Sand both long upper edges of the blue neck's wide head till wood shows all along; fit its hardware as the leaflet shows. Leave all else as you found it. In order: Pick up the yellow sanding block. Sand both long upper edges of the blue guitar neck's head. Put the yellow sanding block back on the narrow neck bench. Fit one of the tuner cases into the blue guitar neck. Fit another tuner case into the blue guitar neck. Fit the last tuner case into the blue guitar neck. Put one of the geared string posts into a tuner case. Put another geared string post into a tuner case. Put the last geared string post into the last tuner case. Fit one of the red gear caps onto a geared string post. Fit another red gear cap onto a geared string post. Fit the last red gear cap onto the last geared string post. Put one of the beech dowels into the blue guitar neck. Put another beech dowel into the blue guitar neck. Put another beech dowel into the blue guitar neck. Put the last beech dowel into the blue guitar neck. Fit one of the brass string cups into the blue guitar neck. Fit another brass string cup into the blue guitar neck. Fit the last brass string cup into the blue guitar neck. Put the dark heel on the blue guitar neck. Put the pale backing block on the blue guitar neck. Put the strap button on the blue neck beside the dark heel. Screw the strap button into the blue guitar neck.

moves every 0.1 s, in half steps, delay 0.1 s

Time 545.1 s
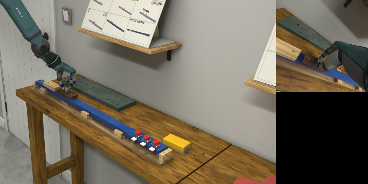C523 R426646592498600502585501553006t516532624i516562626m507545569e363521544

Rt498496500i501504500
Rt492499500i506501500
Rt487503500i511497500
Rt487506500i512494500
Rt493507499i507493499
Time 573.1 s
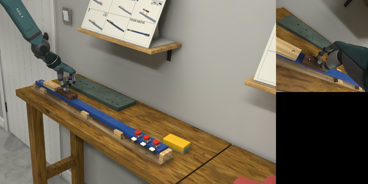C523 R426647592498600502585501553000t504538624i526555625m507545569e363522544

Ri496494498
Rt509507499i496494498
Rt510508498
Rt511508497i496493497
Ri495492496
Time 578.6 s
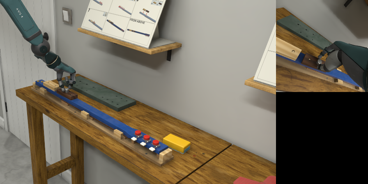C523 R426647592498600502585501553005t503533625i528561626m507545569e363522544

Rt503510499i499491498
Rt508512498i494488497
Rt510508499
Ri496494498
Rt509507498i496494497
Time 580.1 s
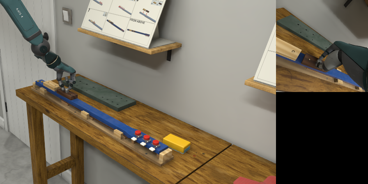C523 R426647592498600502585501553008t517531624i515564626m507545569e363522544

Rt493498500i505502500
Rt488502500i511498500
Rt486506500i512494500
Rt491507500i508493500
Rt499509500i501492499
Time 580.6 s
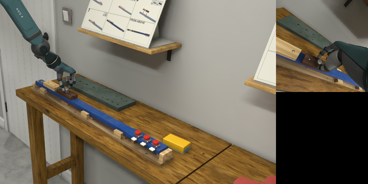C523 R426647592498600502585501553004t502533624i528561626m507545569e363522544

Rt507511499i496489498
Rt510512498i495488496
R500500500t510507499i496493498
hold
Rt510507498i496494497
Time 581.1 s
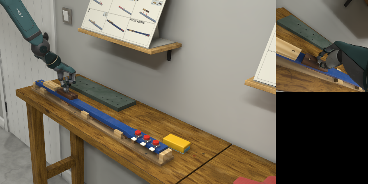C523 R426647592498600502585501553000t505537625i525556625m507545569e363522544

Rt510508497i495493496
Rt511508496i495493496
Rt511509496i495492496
Rt510511496
Rt509512497i497490497
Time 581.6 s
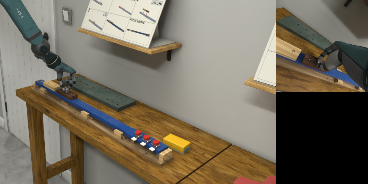C523 R426647592498600502585501553004t512533624i518560625m507545569e363522544

Rt508512496i499489497
Rt504499500i499502500
Rt502496500i499504500
Rt500495500i499505500
Rt496497500i503503500
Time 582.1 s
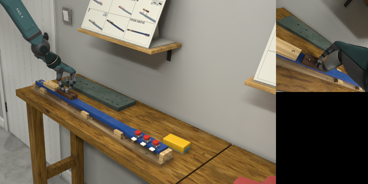C523 R426647592498600502585501553010t516530624i515565625m507545569e363522544

Rt490500500i509500500
Rt487504500i513496500
Rt488506500i511494500
Rt496508499i504492499
Rt504511499i497490498
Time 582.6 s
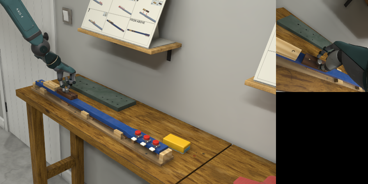C523 R426647592498600502585501553003t502534624i529560625m507545569e363522544

Rt509512498i494488497
Rt510508499i495492498
hold
Rt510507498i496494497
Rt510507498i496493497
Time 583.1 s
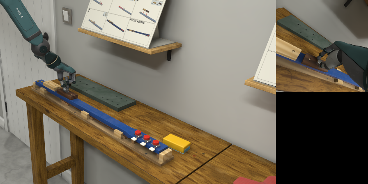C523 R426647592498600502585501553000t506537624i524556625m507545569e363522544

Rt511508497i496493496
Rt511509497i496492497
Rt511510496i496492496
Ri496491497
Rt510512496
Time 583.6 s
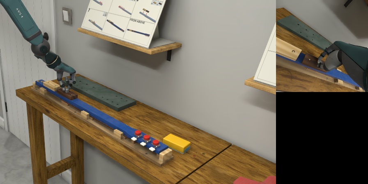C523 R426647592498600502585501553003t511534624i517560625m507545569e363522544

Rt506499500i497502500
Rt505496500i498504500
Rt504495500i499505500
Rt499496500i501504500
Rt492499500i506501500
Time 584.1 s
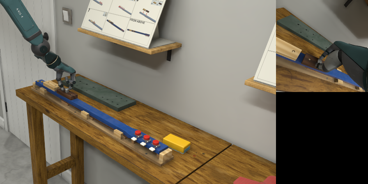C523 R426647592498600502585501553011t516529624i516565626m507545569e363522544

Rt487503500i511497500
Rt486506500i512494500
Rt492507500i507493499
Rt501509499i500491498
Rt508512499i495489497
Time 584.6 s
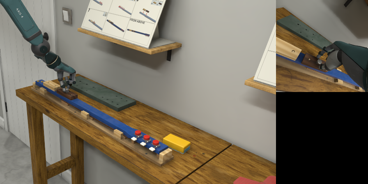C523 R426647592498600502585501553001t502536624i528558625m507545569e363522544

Rt510511498i495489497
R500500500t510507499i496494498
hold
Rt510507498i496494497
Rt511507498i496494497
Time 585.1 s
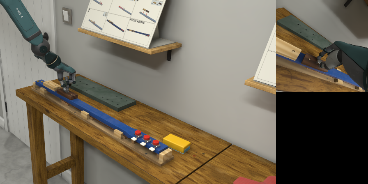C523 R426647592498600502585501553000t505537624i524556625m507545569e363522544

Rt512508497i495493497
Rt513508497i495493497
Rt513509497i495492497
Rt513510497
hold
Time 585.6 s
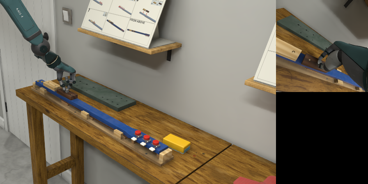C523 R426646593498600502585500553001t510535623i517558625m507545569e363522544

Rt507497501i499504501
Rt503490501i499509501
Rt500489501
Rt495491502i503507501
R500502498t489499501i510500500
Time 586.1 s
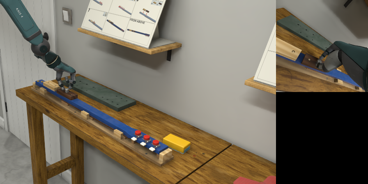C523 R426647592498600502585501553010t515529624i516565625m507545569e363522544

Rt486505500i512496500
Rt490507500i509494500
Rt498508499i503492499
Rt506510499i497490498
Rt509512498i494488497
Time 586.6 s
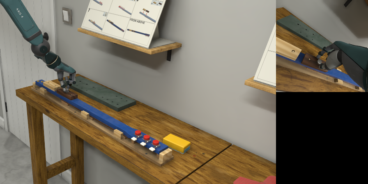C523 R426647592498600502585501553000t504537624i527556625m507545569e363522544

Rt510507499i496492498
Ri496493498
R500500500t510507499
Rt510507498i496493497
Rt511508497i495493496
Rt512508497i495493496
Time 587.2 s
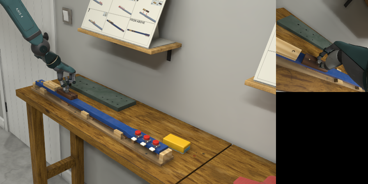C523 R426647592498600502585501553000t506536624i523557625m507545569e363522544

Rt512509497i495492497
Rt512510497
Rt510510497
Rt503495501i498506501
Rt502490501i498509501
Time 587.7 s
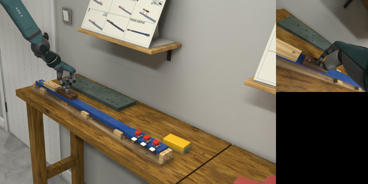C523 R426646593498600502585500553000t516538623i517556624m507545569e363521544

Rt502489501i498510501
R501506496t497492501i501508501
Rt491498500i507502500
Rt486504500i511497500
Rt487507500i511494500
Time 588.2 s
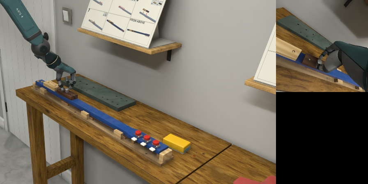C523 R426647592498600502585501553010t509529624i522565626m507545569e363522544

Rt494508500i506493499
Rt503510499i499491498
Rt509512499i495488497
Rt511508499i495491498
hold
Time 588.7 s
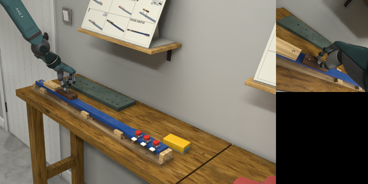C523 R426647592498600502585501553000t505538624i525555625m507545569e363522544

Ri496494498
Rt510507498
Ri495494497
Rt511508497i495494497
Rt511508497i495494497
Rt511508497
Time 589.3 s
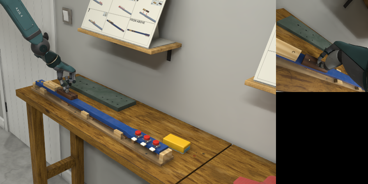C523 R426646593498600502585500553000t512540623i519555624m507545569e363521544

hold
Rt505494501i497506501
Rt505491501i497508501
Rt505489501i498510501
Rt501491501
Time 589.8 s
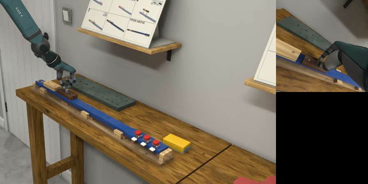C523 R426646592498600502585500553005t516533623i515561625m507545569e363521544

Rt493496501i505504501
Rt488502500i511499500
Rt486506500i512495500
Rt491507500i508493500
Rt499509500i501492499
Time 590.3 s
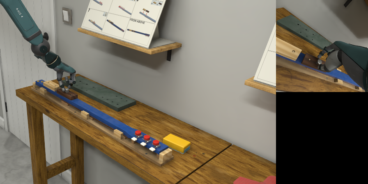C523 R426647592498600502585501553004t502533624i528561626m507545569e363522544

Rt507511499i496489497
Rt509512498i494488496
Rt510507499i496493498
hold
Rt511507499i497495498
Rt511507497i496494497
Rt511508497i495494497
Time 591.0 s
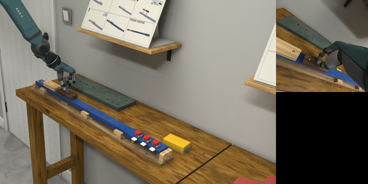C523 R426647592498600502585501553000t506537624i524555625m507545569e363521544

Rt511508497i495494497
Rt511509497
Ri498494498
Rt508506498i499494498
Rt505492501i498507501
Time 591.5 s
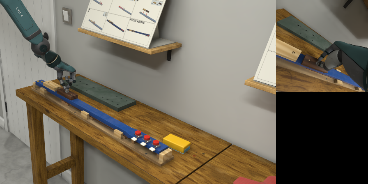C523 R426646593498600502585500553000t512539623i517556624m507545569e363521544

Rt505489501i498510501
Rt504489501i498510501
Rt497492502i502506501
Rt490499500i508500500
Rt486504500i512496500
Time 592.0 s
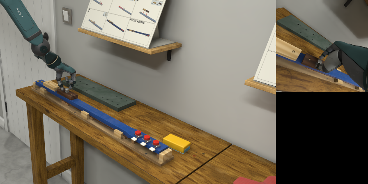C523 R426647592498600502585501553011t513529624i519565625m507545569e363522544

Rt488507500i511494500
Rt495508500i504493499
Rt504510499i498490498
Rt509512498i494488497
Rt511508499i495492498
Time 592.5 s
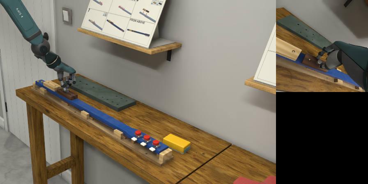C523 R426647592498600502585501553000t504538624i526554624m507545569e363522544

hold
Ri497495498
Rt510507498i496495497
Rt511507497i496495497
Rt511508497i495495497
Rt511508497i496495498
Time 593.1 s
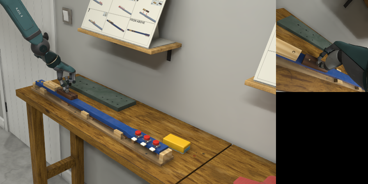C523 R426646592498600502585500553000t511539623i520555624m507545569e363521544

Rt509507497i496494498
hold
Rt504493502i497506502
Rt504491502i498509502
Rt504490501i498511501
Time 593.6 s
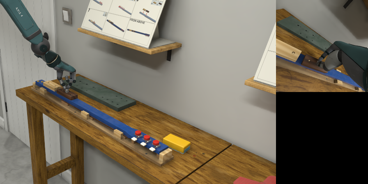C523 R426646592498600502585500553003t516535623i516560625m507545569e363521544

Rt500491501i501508500
Rt493497500i507502499
Rt487502500i511497500
Rt487506500i512494500
Rt493507500i507493500
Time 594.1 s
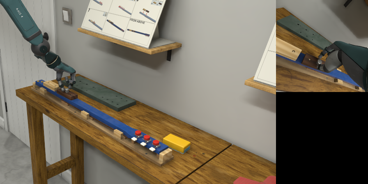C523 R426647592498600502585501553005t503532624i528561625m507545569e363522544

Rt501509500i500492499
Rt507511499i495489498
Rt509512498i494489497
Rt510507499i496494498
hold
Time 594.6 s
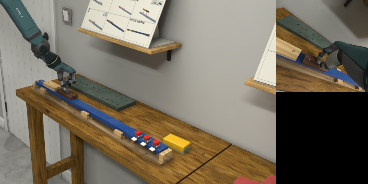C523 R426647592498600502585501553000t506537624i524555625m507545569e363522544

Rt510507498i496495497
Rt510508497i496495497
Rt511508497i495494497
Rt511509497i496494498
Rt510508497i496494498
Rt508506498
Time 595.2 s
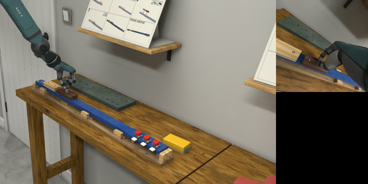C523 R426646593498600502585500553000t512540623i518555624m507545569e363521544

hold
Rt505492501i498508501
Rt505489501i498510501
Rt503489501i499510501
Rt495493501i503506501
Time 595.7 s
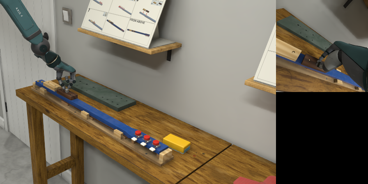C523 R426647592498600502585501553008t517531623i515564625m507545569e363522544

Rt489500500i510500500
Rt486505500i512496500
Rt490507500i510494500
Rt498509500i503492499
Rt505511499i497489498
